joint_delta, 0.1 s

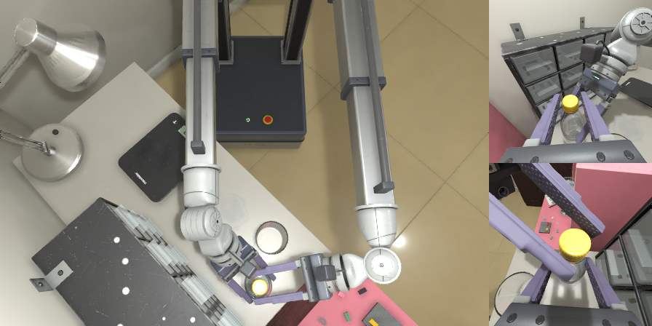R joints -2 168 208 32 -59 130, 945 -31 130, 50 47 -73, 68 -73 0, 58. L joints 1 232 218 68 -81 93, 942 -36 217, 17 -91 -37, -98 -19 0, 40. Torso joints 766. Camera 903 -61 974, -28 0 -96, 0 100 0

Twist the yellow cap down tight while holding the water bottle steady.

R500500500500500500489 L494484484493584536500
